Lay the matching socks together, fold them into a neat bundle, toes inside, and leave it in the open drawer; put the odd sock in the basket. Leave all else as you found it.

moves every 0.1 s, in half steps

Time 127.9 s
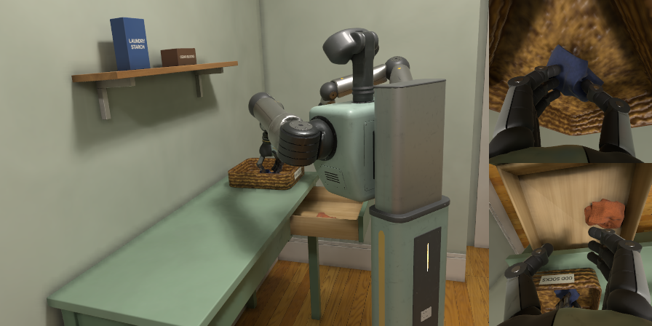C514 R579611671500600500459500409056t500462645i523536647m500536647r477535647e650518669 L519622706498597524405506470037t500528645i523475647m500473647r477475646e513537613

L500442496
L500430494
L500428489
L501426480e502452484
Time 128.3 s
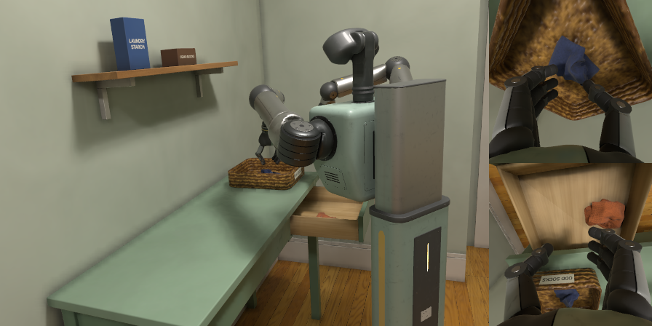C514 R579611671500600500459500409056t500462645i523536647m500536647r477535647e650518669 L519608705498597524405506470040t500530645i523472647m500472647r477472646e514530612

L502428467
L501428454
L502432452
L501456465
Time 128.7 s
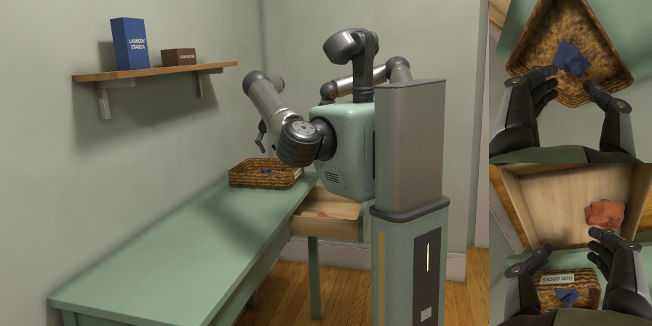C514 R579611671500600500459500409056t500462645i523536647m500536647r477535647e650518669 L520592697498597524405506470040t500530645i523472647m500472647r477472646e508517604

L501486487
hold
hold
hold
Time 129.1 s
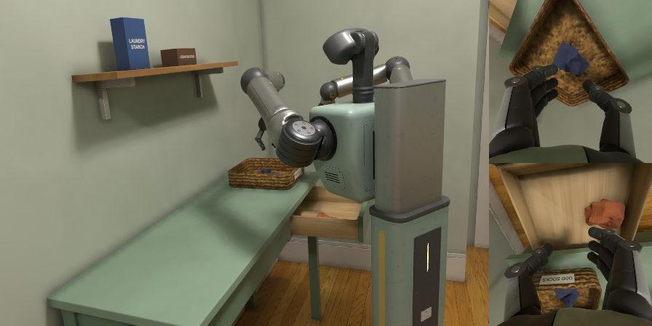C514 R579611672500600500459500409056t500462645i523536647m500536647r477535647e650518669 L520591696498597524405506470040t500530645i523472647m500472647r477472646e508516603

hold
hold
hold
hold
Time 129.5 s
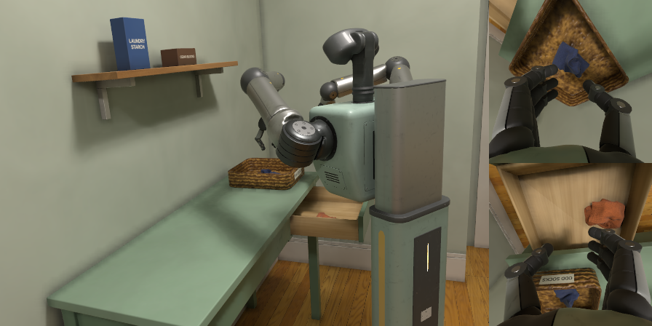C514 R579611671500600500459500409056t500462645i523536647m500536647r477535647e650518669 L520591696498597524405506470040t500530645i523472647m500472647r477472646e507516603

hold
L500498496
hold
hold
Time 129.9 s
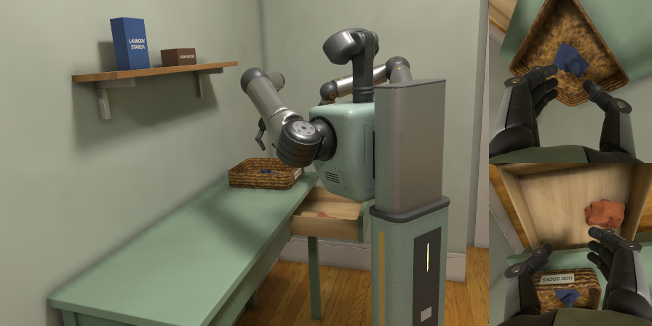C514 R579611671500600500459500409056t500462645i523536647m500536647r477535647e650518669 L520591696498597524405506470040t500530645i523472647m500472647r477472646e507516603

hold
hold
hold
hold
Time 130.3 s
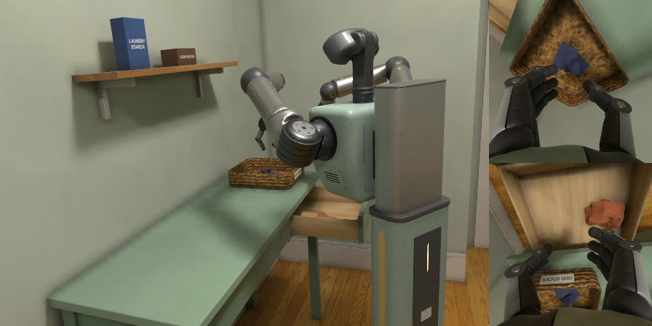C514 R579611671500600500459500409056t500462645i523536647m500536647r477535647e650518669 L520591696498597524405506470040t500530645i523472647m500472647r477472646e507516603

done
